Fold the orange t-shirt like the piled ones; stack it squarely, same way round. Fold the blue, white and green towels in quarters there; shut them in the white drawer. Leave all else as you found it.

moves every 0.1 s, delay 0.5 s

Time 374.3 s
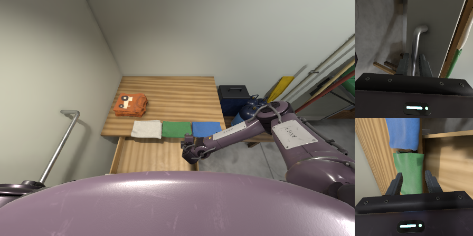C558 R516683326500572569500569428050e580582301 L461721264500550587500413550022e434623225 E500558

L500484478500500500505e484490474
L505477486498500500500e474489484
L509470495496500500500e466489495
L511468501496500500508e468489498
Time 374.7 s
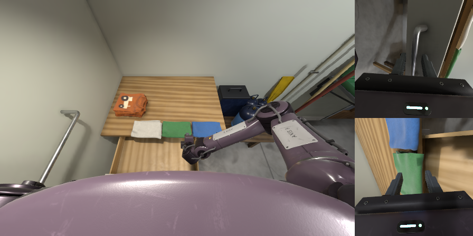C558 R516683325500572569500569428050e580582301 L462720262500550587500413550034e434623224 E500558

L512468506496500500500e473488496
L513468513497500500500e479488494
L516471522498500500500e486490493
L517476530e492496499
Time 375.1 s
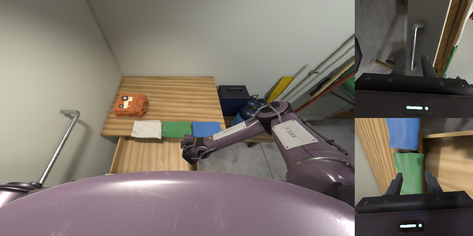C558 R516682326500572570500570428050e580582302 L463713255500552585500415552034e425619215 E500558

L516482533499501500500e497500502
L514487534e501500499
L511490533500500499500e503502501
L508492532
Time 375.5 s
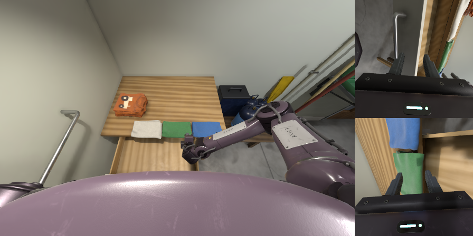C558 R516683326500572569500569428050e580582301 L468699258500558582500418558042e413613213 E500558

R500501498501500500500 L505494533
R500502499502500500500 L504495533
R500503500503500500500 L503496533
R500504500504500500497 L503497531
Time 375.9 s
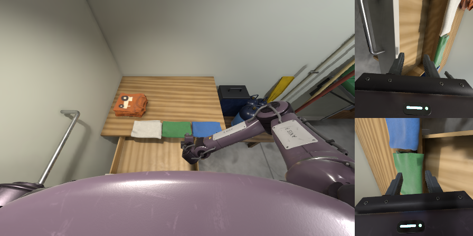C558 R516683326500572569500569428050e580582301 L474690272500559581501419559042e412612212 E500558

R500504499504500500500 L503498530
R500504498504500500500 L502499528
R501504499504500500500 L503500526501500500500
R500505499504500500500 L503500525
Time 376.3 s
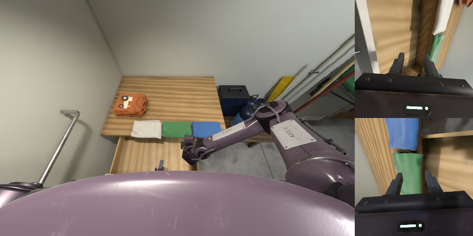C558 R516683325500571570500570429050e579582302 L477687288500559581500419559042e412614217 E500558

R500505499504500500500 L502501524
R500504499504500500500 L502502522501500500500
R500504499504500500500 L502502522
R500504499504500500497 L501502517
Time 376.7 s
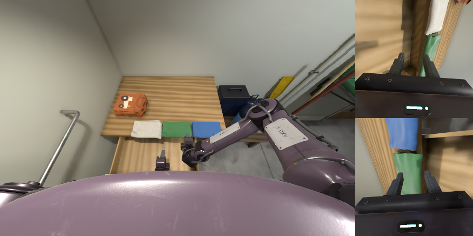C558 R516686325500566575500575434047e572582303 L478687303500559581500419559042e414617224 E500558

R500502498502500500497e500506496 L500501508
Re509508494
R501499498500500500497e510508494
R500499499500500500497e509509493
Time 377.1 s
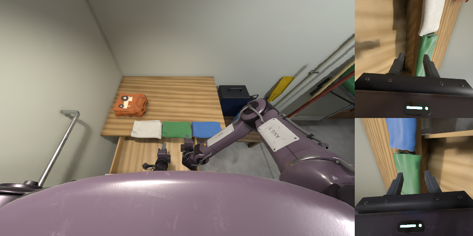C558 R516688325500561579500579439047e566583304 L479688314500558582500418558042e417619229 E500558

Re508510492
Re508511491
Re508512490
Re509513488
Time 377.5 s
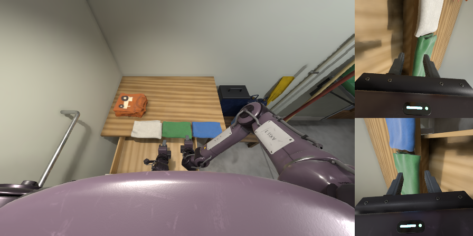C558 R516689325501560580500580440044e568587301 L479688317500558582500418558042e417619230 E500558

Re509515486
Re509515485
Re509516483
Re510517481
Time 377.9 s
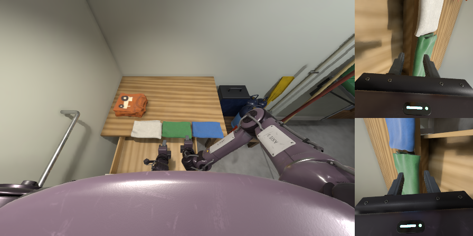C558 R516689325501560580500580440044e572592298 L479688317500558582500418558042e417619230 E500558

Re510517479
Re510517476
Re510517474
Re509516473
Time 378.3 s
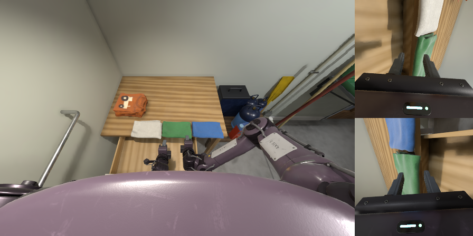C558 R515689325501560580500580440044e575596293 L479688317500558582500418558042e417619230 E500558

Re507515472
Re506515471
R500500499501500500500e503512476 L501500503501500500500
R500502499503500500500e499507487 L501502511e502502510
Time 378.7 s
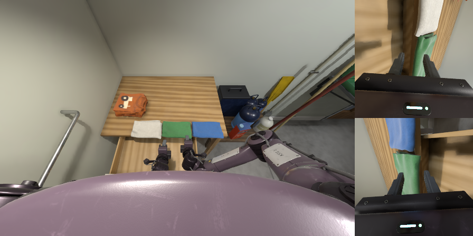C558 R515689325501560580500580440044e580604283 L479688317500558582500418558042e417619230 E500558

R500503499 L501503517501500500500
R500503499503500500500 L500504518501500500500
L500503513
R499500498 L500501505
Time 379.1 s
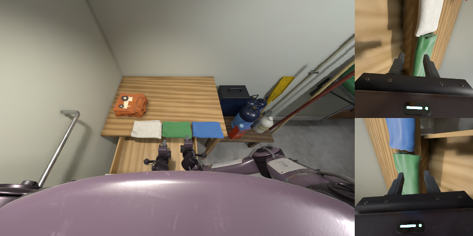C558 R516689325501560580500580440044e583611271 L479688318500558582500418558042e417619230 E500558

hold
hold
L500499499
R500500500
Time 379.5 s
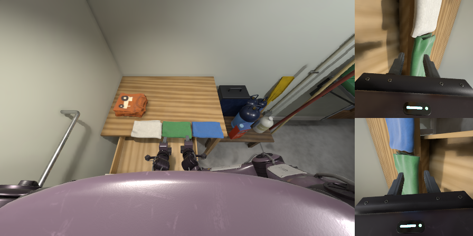C558 R516690325501557582500582443044e582613267 L480690324500556583500417556042e419620234 E500558

R500500500501500500504 L500500500501500500506
R500501502 L501501502
R500502505500500500505 L503502505500500500508
R501503508 L504503508
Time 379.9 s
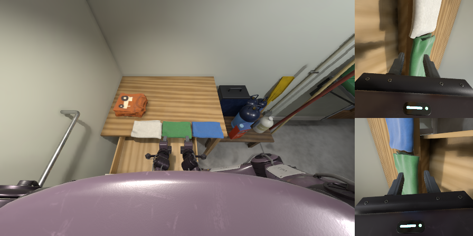C558 R516690325501556583500583444044e581614267 L480690326500556583500417556042e419620235 E500558

R501505510500500500506 L503504510
R500505510 L501505511
R500505510 L501505510
R500506510 L501505509
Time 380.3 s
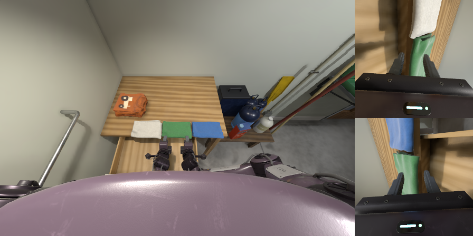C558 R516691326501556583500583444044e581614267 L480691326500556583500417556042e420620235 E500558

R500506510 L500506509
R500505508 L500505508
R500504506 L500504506
L500502503
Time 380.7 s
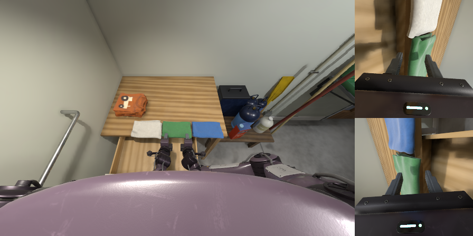C558 R516693330501556583500583444050e580614268 L481693331500556583500417556050e423621238 E500558

R500500500 L500500501
R500499499
R500499499500500500460 L500499499500500500460
R500499499500500500460 L500499499500500500460
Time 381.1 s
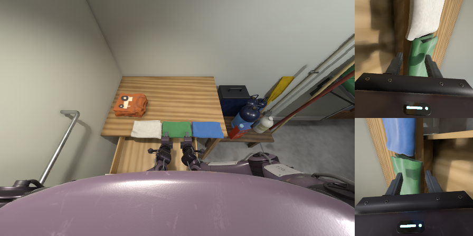C558 R516696335501556583500583444050e579614268 L481695335500556583500417556050e425622240 E500558

R500499499500500500460 L500500499500500500460
hold
R500499499500500500460 L500499499500500500460
L500499499500500500466
hold
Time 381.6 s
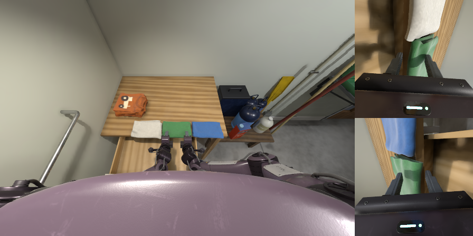C558 R516696336501556583500583444050e578614268 L481696336500556583500417556050e426622241 E500558

R501500499
hold
hold
hold
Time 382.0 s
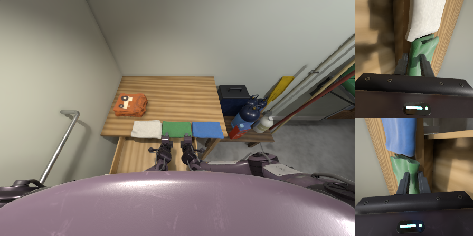C558 R516696336501556583500583444011e578614268 L481696336500556583500417556013e426622241 E500558

hold
R500496498 L499497498
R500493497 L499493497
R500490497 L499491496
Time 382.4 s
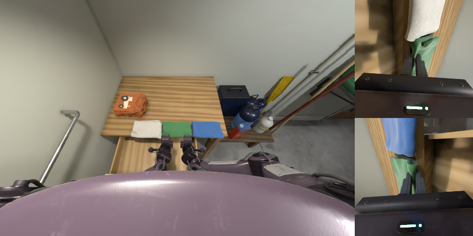C558 R516696336500556583500583444008e578614268 L481696336500556583500417556007e426622241 E500558

R500489496 L500489495
R500489495 L500489494
R501489493 L499489493
R500489492e505496504 L500489492
R500488490500500500500 L501488491500500500500
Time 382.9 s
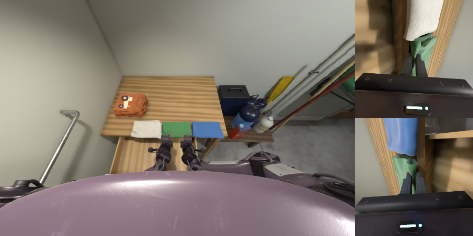C558 R516694335500556583500583444008e579614268 L481694336500556583500417556007e425622241 E500558

R501488489499500500500 L501488489
R502489487499500500500 L501489487499500500500
R502491486499500500500 L501491485
R502494485499500500500 L501493485498500500500
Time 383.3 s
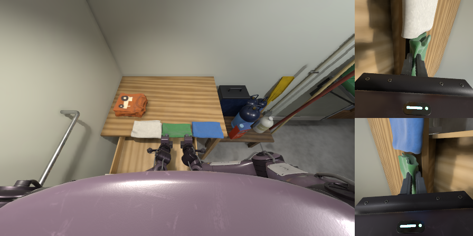C558 R516690333500556583500583444008e582613269 L481690333500556583500417556007e422621239 E500558

R502497484499500500500 L501497485
R502498484498500500500 L501499484498500501500
R502499483497500500500 L502500483497500501500
R503500482497501499500 L502500482497500500500
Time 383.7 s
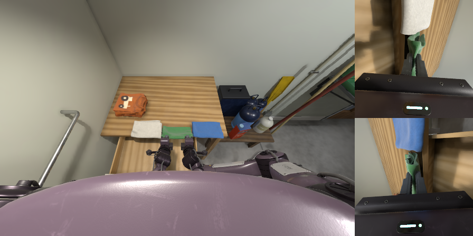C558 R516685328500558581500581442008e585611269 L482685328501557582500418557007e420620236 E500558

R503501482497501499500 L502500482497500500500
R502501484498500500500 L502500484497500500500
R502500488498500500500e503498500 L502500488
R502501492 L502501492499499500500
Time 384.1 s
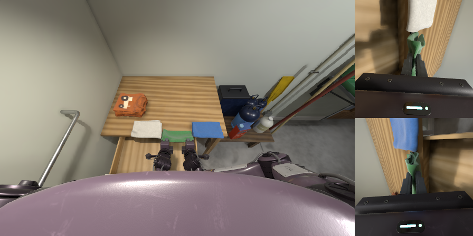C558 R517684321500560580500580440008e587611268 L483684322501560580501420560007e418620233 E500558

R503504495 L502504495
R503507496 L502507497
R502509497 L502510497
R501511498 L502511498e503502504
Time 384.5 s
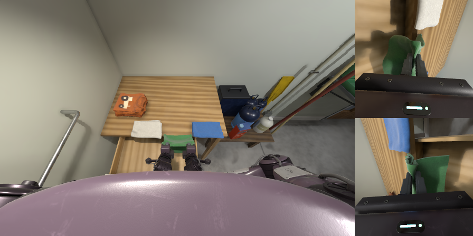C558 R518684314500564577500577436008e588611266 L484684315501564577500423564007e418619230 E500558

R501511498 L501511498
R501509499 L501510499
R501505499 L501505499
hold
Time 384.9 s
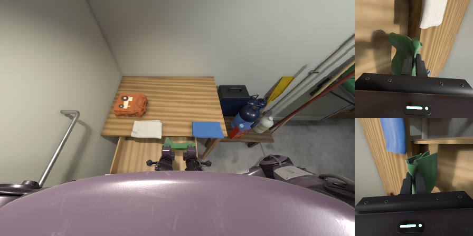C558 R519687312500564577500577436008e588611265 L485686313500564577500423564007e419620229 E500558

hold
R500500499
hold
L499500499
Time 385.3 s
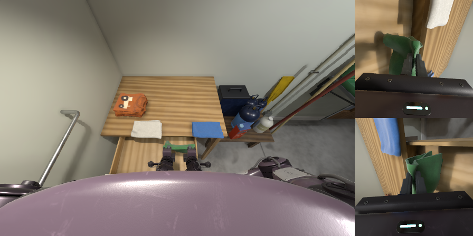C558 R520691312501564577500577436008e587612264 L486691313500564577500423564007e421620230 E500558

L499500498
hold
hold
hold
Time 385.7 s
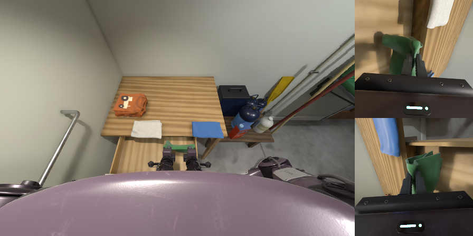C558 R520691312500564577500577436008e587613264 L486691313500564577500423564007e421621230 E500558

hold
hold
hold
hold
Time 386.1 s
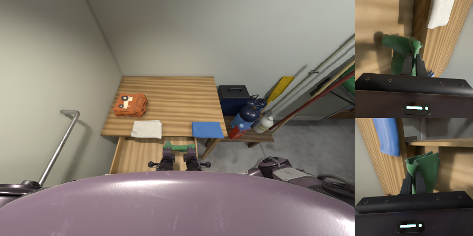C558 R520691312500564577500577436008e587613264 L485691312500564577500423564007e421620230 E500558

hold
hold
hold
hold
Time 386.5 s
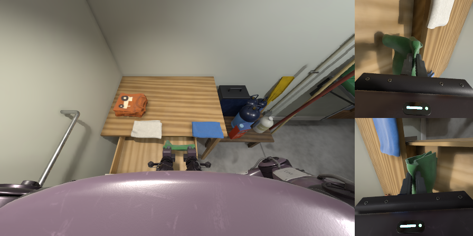C558 R520691312500564577500577436008e587613264 L485691312500564577500423564007e421620230 E500558

hold
hold
hold
hold
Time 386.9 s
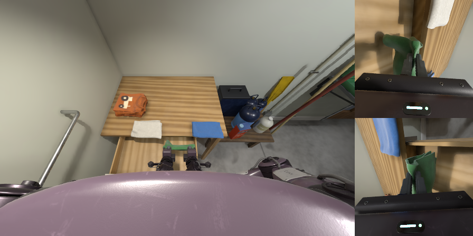C558 R520691312500564577500577436008e587613264 L485691312500564577500423564007e421620230 E500558

hold
hold
R500501505 L499502505
R500503512 L499504512501500500500
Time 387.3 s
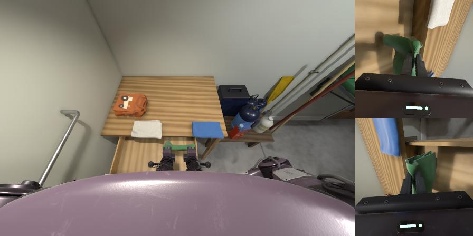C558 R520691312500564577500577436008e587613264 L485691312500564577500423564007e421620230 E500558

R500506516501500500500 L500506516
R501507518 L500507518
R501508519 L500508519
R500510519 L500510519
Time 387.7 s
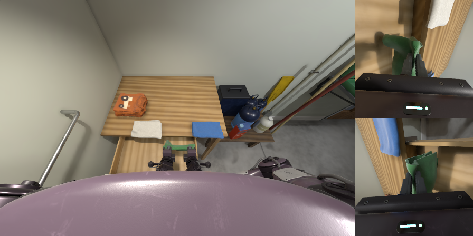C558 R520691312500564577500577436008e587613264 L485691313500564577500423564007e421620230 E500558

R500510518e495499506 L499510518501500500500
R500510517 L499510516
R500510514500500500500 L499510514
R500509510 L500509510
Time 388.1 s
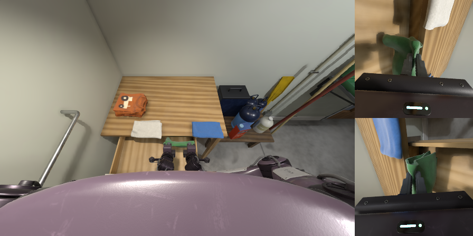C558 R520695321501563577500577437008e586612265 L485695321500563577500423563007e424622234 E500558

R500507503499500500500 L500507503498500500500
R500505496497500500500 L499506496496500501500
R500506492496500500500 L499505493496500500500
R501507491495500500500 L500506492496500500500
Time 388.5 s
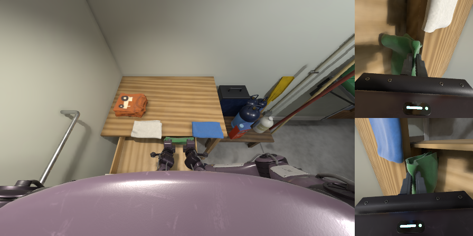C558 R520700328500563578500578437008e584613267 L485699329500563578500422563007e427622238 E500558

R500507491494500500500 L500508491495500500500
R500508490494500500500 L499509490494500500500
R500509489494500500500 L499509489493500500500
R500510488493500500500 L500509488493500500500
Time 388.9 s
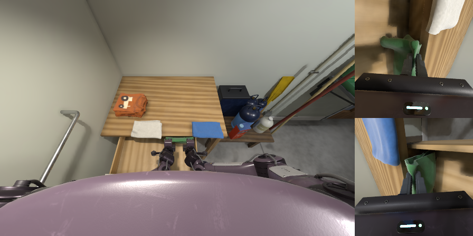C558 R520703329500565576500576435008e583613266 L485703329500565576500424565007e429623240 E500558

R500510487493500500500 L499510487493500500500
R500510486493500500500 L499510486493500500500
R500510485493500500500 L500511485493500501500
R500510485493500500500 L500511485493500501500
